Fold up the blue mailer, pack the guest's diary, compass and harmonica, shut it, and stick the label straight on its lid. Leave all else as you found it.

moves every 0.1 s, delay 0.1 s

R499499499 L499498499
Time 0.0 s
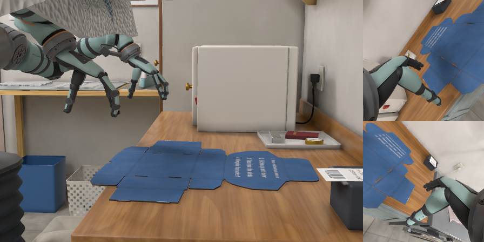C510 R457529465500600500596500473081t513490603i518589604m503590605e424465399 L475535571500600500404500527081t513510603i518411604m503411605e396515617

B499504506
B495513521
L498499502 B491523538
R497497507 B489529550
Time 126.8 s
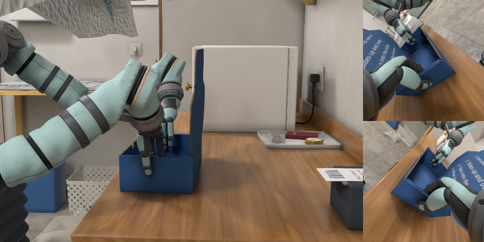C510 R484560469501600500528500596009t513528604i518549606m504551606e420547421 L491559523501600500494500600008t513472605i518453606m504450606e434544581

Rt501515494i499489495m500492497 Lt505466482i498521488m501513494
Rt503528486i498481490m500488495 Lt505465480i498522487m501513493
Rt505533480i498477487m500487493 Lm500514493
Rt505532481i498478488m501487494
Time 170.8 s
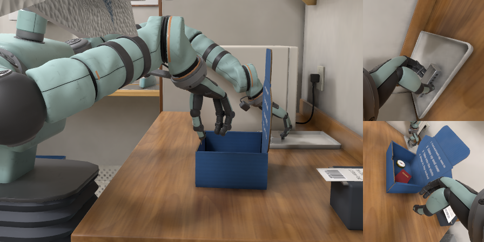C510 R513538459507600505579492561029t513518604i518560605m504560605e445517390 L570566588503595530401500511030t513482605i518439605m503440605e488489610

Lt500495500i500505500m500505500
Lt500499500i500505500m500501500
Lt500493498i500504499m500502499
Lt501485495i499508497m500504498
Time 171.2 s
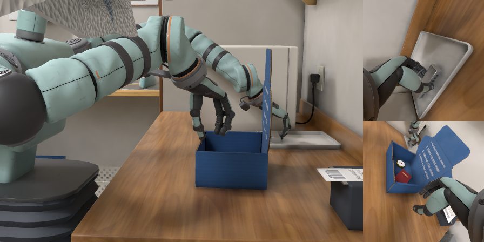C510 R513538459507600505579492561029t513518604i518560605m504560605e445517390 L570566588503595530401500511025t513480605i518444606m503443606e488489610

Lt502479493i499511496m500506497
Lm500506498
Li500512497m500507498
hold
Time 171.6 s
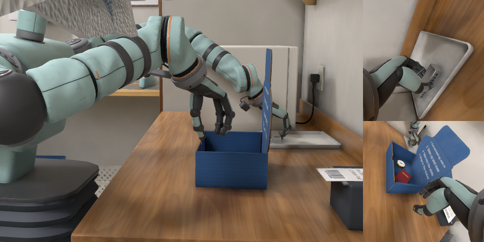C510 R513538459507600505579492561029t513518604i518560605m504560605e445517390 L570566588503595530401500511022t513478604i517443605m503443605e488489610

Lt501482495
hold
hold
hold
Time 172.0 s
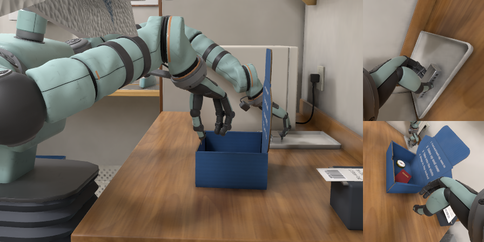C510 R513538459507600505579492561029t513518604i518560605m504560605e445517390 L570566588503595530401500511022t513478604i518444605m503443605e488489610

hold
L499488500
L498477499
L495467493
L493460487e494479495
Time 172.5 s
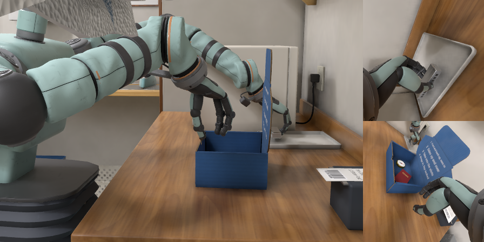C510 R513538459507600505579492561029t513518604i518560605m504560605e445517390 L570562588503595530401500511022t513478604i518444605m503443605e487486611

L489456483e493478495
L485457479501501500500e492481497
L476465475e491480497
L467475471500502500500e490481498
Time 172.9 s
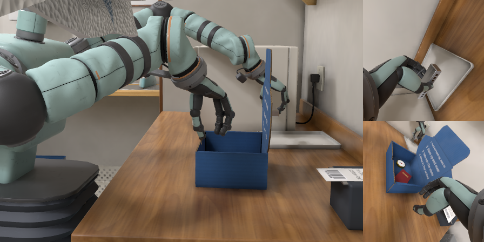C510 R513538459507600505579492561029t513518604i518560605m504560605e445517390 L566544580504595531401500512022t513478604i518444605m503443605e483477611

L459486469500503500500e491484498
L455496469500502501500e493487497
L454500468500502501500e495487493
L456502466500502501500
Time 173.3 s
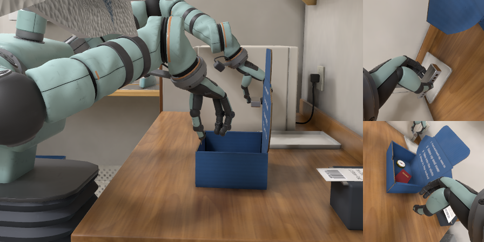C510 R513538459507600505579492561029t513518604i518560605m504560605e445517390 L552537569505595531401501515022t513478604i518444605m503443605e477469611

L461502462500502501500
L467502457500502501500
L477503451500502501500
L486503448
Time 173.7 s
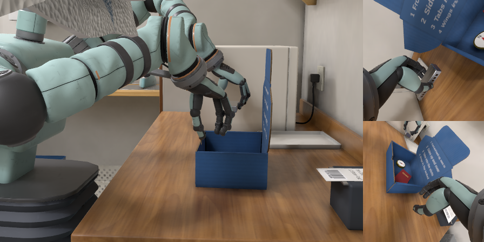C510 R513538459507600505579492561029t513518604i518560605m504560605e445517390 L532538550506595531402500518022t513478604i518444605m503443605e478463602

L492503447499501500500
L495504447
L496504448499501500500
L497503448
